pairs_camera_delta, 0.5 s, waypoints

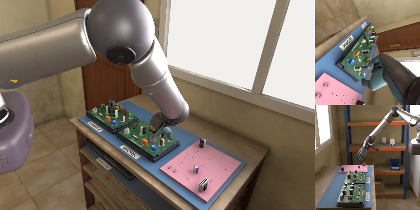R 29 114 843, 31 62 72, -71 -36 61, 20, tips 15 22 124, 15 71 125, 6 44 74, -10 40 66, -21 39 59. Camera 1407, 6 -89 -45

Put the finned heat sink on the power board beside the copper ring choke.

position x=+115 y=+80 z=-127 rotation rx=-1.0 ry=+0.0 rz=+1.0 grip=-1 thumb thumb_x=+0 thumb_y=+0 thumb_z=+0 index index_x=+0 index_y=-1 index_z=+0 middle middle_x=+0 middle_y=+0 middle_z=+0 ring ring_x=+0 ring_y=+0 ring_z=+0 little little_x=+1 little_y=+0 little_z=+0
